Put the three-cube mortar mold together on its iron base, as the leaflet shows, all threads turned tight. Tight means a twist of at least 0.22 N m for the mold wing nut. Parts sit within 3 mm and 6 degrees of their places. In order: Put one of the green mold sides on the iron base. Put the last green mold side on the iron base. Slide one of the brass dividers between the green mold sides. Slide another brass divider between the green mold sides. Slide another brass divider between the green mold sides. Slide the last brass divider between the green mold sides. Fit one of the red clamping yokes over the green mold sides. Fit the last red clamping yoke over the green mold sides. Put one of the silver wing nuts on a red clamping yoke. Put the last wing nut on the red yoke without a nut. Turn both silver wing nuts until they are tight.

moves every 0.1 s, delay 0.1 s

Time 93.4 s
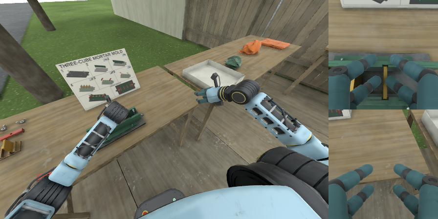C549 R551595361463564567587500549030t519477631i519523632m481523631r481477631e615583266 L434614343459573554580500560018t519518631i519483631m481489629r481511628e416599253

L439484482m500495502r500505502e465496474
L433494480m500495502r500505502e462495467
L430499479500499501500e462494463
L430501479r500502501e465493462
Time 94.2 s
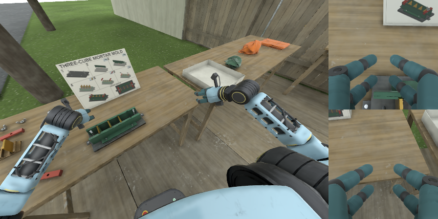C549 R551595361463564567587500549030t519477631i519523632m481523631r481477631e616583266 L393611332459573554579500561018t519518631i519483631m481483631r481517631e396595232

L430502479e478485466
L430502479e480484468
L429502479e483483471
L429502479e485483474
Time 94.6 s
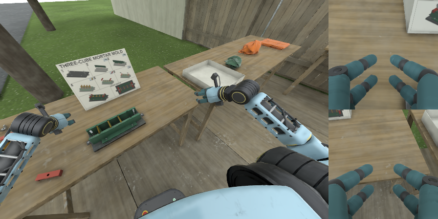C549 R551595361463564567587500549030t519477631i519523632m481523631r481477631e616583266 L371612326458573555579500561018t519518631i519483631m481483631r481517631e389590222

L429502479500499500500e487483478
L430501479e488483482
L430502479501498501500e490484486
L430502479
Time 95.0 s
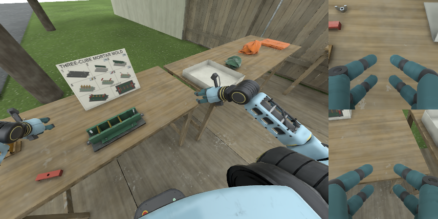C549 R551596361463564567587500549030t519477631i519523632m481523631r481477631e616583266 L349613320458573554579499562018t519518631i519483631m481483631r481517631e385585216

L429502479
L430502479
L430501479
L434502480
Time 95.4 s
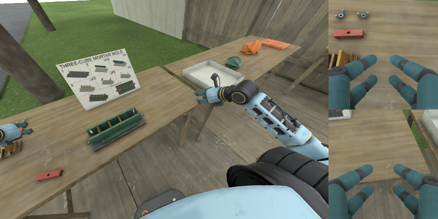C549 R551596361463564567587500549030t519477631i519523632m481523631r481477631e616583266 L328614314457572554578499562018t519518631i519483631m481483631r481517631e384582215

L438501482500499501500
L449502485
L461502488
L476502492
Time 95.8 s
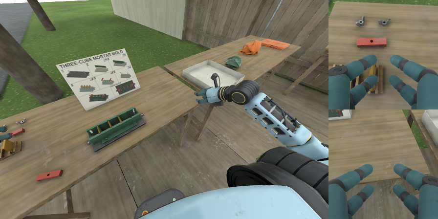C549 R551596361463564567587500549030t519477631i519523632m481523631r481477631e616583266 L310614309457572554578499563018t519518631i519483631m481483631r481517631e383580221

hold
L496500498
hold
hold
hold
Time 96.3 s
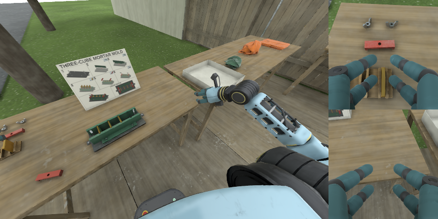C549 R551596361463564567587500549030t519477631i519523632m481523631r481477631e616583266 L307614308456572554578500563018t519518631i519483631m481483631r481517631e383579222

hold
hold
L501500500
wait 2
L501504500
L501508500
L501515500500499500500
L501520500
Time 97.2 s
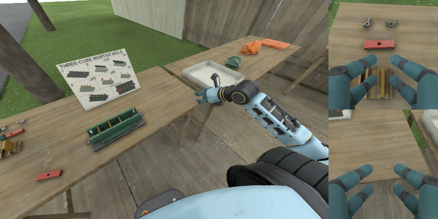C549 R551596361463564567587500549030t519477631i519523632m481523631r481477631e616583266 L307616309456572554578500563018t519518631i519483631m481483631r481517631e383580223

L501521499
L501518499
hold
L501506499
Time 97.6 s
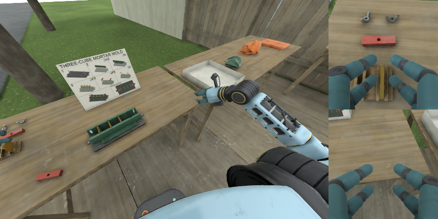C549 R551596361463564567587500549030t519477631i519523632m481523631r481477631e616583266 L307622309456572554577500564018t519518631i519483631m481483631r481517631e384582223

hold
hold
hold
Lm500506500r500494500
Lm500512495r500488495
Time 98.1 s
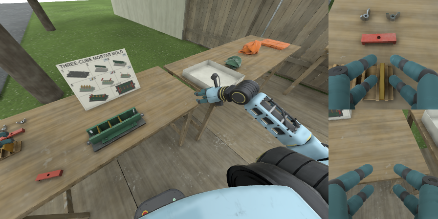C549 R551596361463564567587500549030t519477631i519523632m481523631r481477631e616583266 L307623309456572553577500564018t519518631i519483631m481483631r481517631e384582224

Lm500512495r500488495
Lm500512495r500488495
Lm500512494r500488494
hold
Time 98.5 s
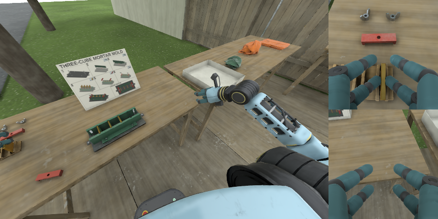C549 R551596361463564567587500549030t519477631i519523632m481523631r481477631e616583266 L308623309456572554577500564018t519518631i519483631m481490629r481510629e384582224

hold
Lr500489495
hold
Lm500511495
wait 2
L502489500
L506479501
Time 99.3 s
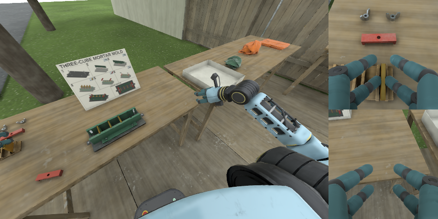C549 R551596361463564567587500549030t519477631i519523632m481523631r481477631e616583266 L308623309456572554577500564018t519518631i519483631m481490629r481510629e384582223

L522473506e494494486
L540475512499501499500
L556480517
L565486520498501498500
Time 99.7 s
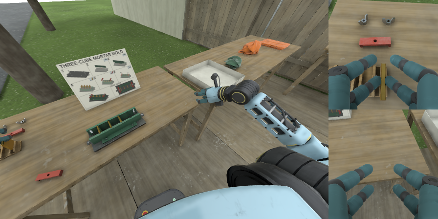C549 R551595361463564567587500549030t519477631i519523632m481523631r481477631e616583266 L314615311456572553577500564018t519518631i519483631m481490629r481510629e383581219

L570490522
L571492522499501498500
L572492522499501498500
L572492522499501498500
